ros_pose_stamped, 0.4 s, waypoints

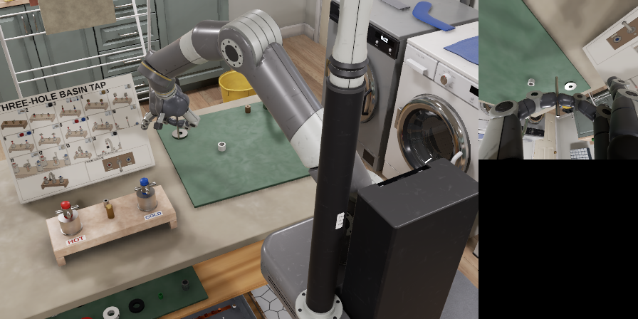R 726 142 166, 35 -24 -91, 71 70 8, 0, tips 0 -14 157, 30 98 175, 0 9 159, -30 95 176. Base. Camera -552 558 1054, 71 -35 -61, -45 -89 -2
pose: {position: {x: 0.7256, y: 0.1418, z: 0.1659}, orientation: {x: 0.383, y: 0.898, z: -0.043, w: 0.211}}
gripper: {position: 0.0000}
thumb: {thumb_x: 0.0000, thumb_y: -0.0143, thumb_z: 0.1570}
index: {index_x: 0.0303, index_y: 0.0982, index_z: 0.1753}
middle: {middle_x: 0.0000, middle_y: 0.0087, middle_z: 0.1589}
ring: {ring_x: -0.0303, ring_y: 0.0949, ring_z: 0.1760}
base: {forward: 0.0000, left: 0.0000, turn_left: 0.000}

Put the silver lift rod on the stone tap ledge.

pose: {position: {x: 0.6545, y: 0.2733, z: 0.1693}, orientation: {x: 0.380, y: 0.900, z: -0.041, w: 0.207}}
thumb: {thumb_x: 0.0000, thumb_y: -0.0039, thumb_z: 0.1510}
index: {index_x: 0.0303, index_y: 0.0978, index_z: 0.1755}
middle: {middle_x: 0.0000, middle_y: -0.0071, middle_z: 0.1493}
ring: {ring_x: -0.0303, ring_y: 0.0947, ring_z: 0.1761}
